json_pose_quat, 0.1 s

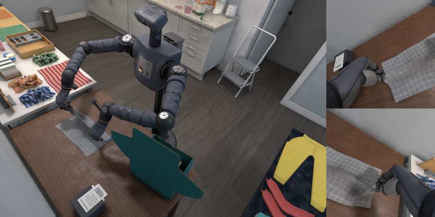R 573 -205 102, -17 16 -97, 98 1 -17, 0, tips 15 46 124, 22 51 126, 5 51 125, -13 47 122, -28 49 110. L 544 99 111, -15 -17 -97, -97 -13 18, 0, tips 14 -46 124, 21 -53 126, 4 -48 126, -12 -47 122, -28 -49 109. Base. Camera 810 781 1057, -54 -45 -71, -72 69 11
{"right": {"position": [0.573, -0.205, 0.102], "rotation": [0.118, -0.705, -0.700, 0.006], "gripper": 0.000, "thumb": [0.015, 0.046, 0.124], "index": [0.022, 0.051, 0.126], "middle": [0.005, 0.051, 0.125], "ring": [-0.013, 0.047, 0.122], "little": [-0.028, 0.049, 0.110]}, "left": {"position": [0.544, 0.099, 0.111], "rotation": [0.117, 0.753, -0.648, -0.002], "gripper": 0.000, "thumb": [0.014, -0.046, 0.124], "index": [0.021, -0.053, 0.126], "middle": [0.004, -0.048, 0.126], "ring": [-0.012, -0.047, 0.122], "little": [-0.028, -0.049, 0.109]}, "base": [0.000, 0.000, 0.000]}

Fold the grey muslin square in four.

{"right": {"position": [0.590, -0.204, 0.090], "rotation": [0.110, -0.712, -0.694, 0.009], "gripper": 0.001, "thumb": [0.019, 0.072, 0.111], "index": [0.019, 0.033, 0.118], "middle": [0.005, 0.043, 0.121], "little": [-0.028, 0.048, 0.109]}, "left": {"position": [0.562, 0.101, 0.098], "rotation": [0.112, 0.759, -0.641, -0.004], "thumb": [0.018, -0.074, 0.110], "index": [0.019, -0.032, 0.117], "middle": [0.005, -0.039, 0.121], "ring": [-0.012, -0.048, 0.122], "little": [-0.028, -0.050, 0.109]}}
